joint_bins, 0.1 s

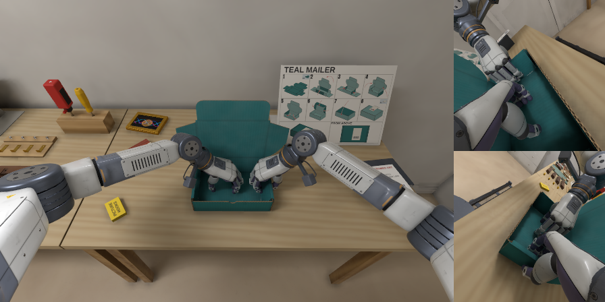R joints 44 35 -56 85 80 -70 -56, 521 -128 30, 0 -8 -100, 0 100 -8, 18, tips 15 32 123, 21 65 124, 4 66 124, -12 66 121, -28 67 109. L joints 60 26 -84 78 93 -49 -49, 527 8 18, 1 0 -100, 0 100 0, 53, tips 14 -10 125, 21 -78 126, 4 -78 125, -12 -76 121, -28 -79 109. Torso joints 692. Base. Head 0 48. Camera 126 -1 652, 67 0 -74, 0 -100 0

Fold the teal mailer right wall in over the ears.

125 130 132 127 134 130 122 0 128 130 127 128 127 127 128 127 128 128 128 128 128 127 128 128 128 128 128 128 128 128 140 128 127 128 128 128 128 128 128 128 128 128 128 128 128 128 128 128 128 128 128 128
